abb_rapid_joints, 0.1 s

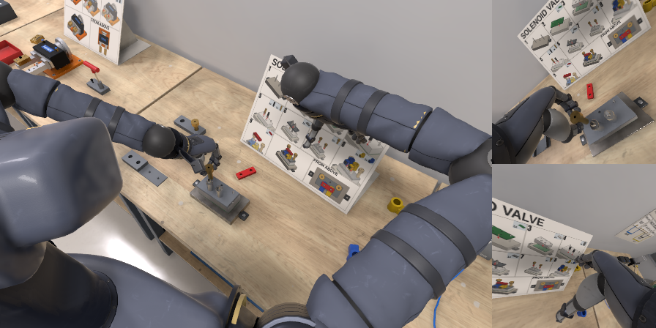R joints 113 42 -108 106 -106 103 -61, 543 -255 252, 0 0 -100, 50 -87 0, 96, tips 15 -12 123, 21 106 124, 4 106 125, -13 107 122, -28 104 102. L joints 108 30 -125 118 49 -46 82, 497 51 107, 0 0 -100, -89 46 0, 16, tips 16 -30 124, 24 -62 125, 6 -60 125, -10 -43 56, -22 -42 51. Torso joints 756. Base. Camera 22 -191 799, 59 16 -79, 23 -97 -3
T_ROB_R: MoveAbsJ [113.5,42.1,-107.6,106.3,-105.9,102.6,-61.2], vmax, fine, tool0;
T_ROB_R: g_MoveTo 96.0;
T_ROB_R: Set_thumb [15.0,-12.0,123.1];
T_ROB_R: Set_index [21.1,105.6,124.2];
T_ROB_R: Set_middle [4.0,106.2,125.3];
T_ROB_R: Set_ring [-12.5,106.7,121.6];
T_ROB_R: Set_little [-28.1,104.4,102.2];
T_ROB_L: MoveAbsJ [107.5,30.1,-124.9,117.7,48.6,-46.0,82.1], vmax, fine, tool0;
T_ROB_L: g_MoveTo 15.9;
T_ROB_L: Set_thumb [15.9,-29.8,124.1];
T_ROB_L: Set_index [24.3,-61.7,125.5];
T_ROB_L: Set_middle [5.9,-59.8,124.8];
T_ROB_L: Set_ring [-10.1,-43.5,55.7];
T_ROB_L: Set_little [-21.8,-41.7,50.5];
Set_torso [756.4];
Set_base [0.0,0.0,0.0];

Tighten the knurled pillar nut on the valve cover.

T_ROB_R: MoveAbsJ [113.5,42.2,-107.6,106.4,-105.9,102.6,-61.2], vmax, fine, tool0;
T_ROB_L: MoveAbsJ [107.5,30.0,-124.9,117.7,48.8,-45.8,81.9], vmax, fine, tool0;
T_ROB_L: g_MoveTo 2.4;
T_ROB_L: Set_thumb [16.9,-29.8,124.1];
T_ROB_L: Set_index [24.3,-60.7,125.5];
T_ROB_L: Set_middle [5.9,-58.8,124.8];
T_ROB_L: Set_ring [-10.2,-43.7,55.5];
T_ROB_L: Set_little [-21.4,-41.7,50.5];
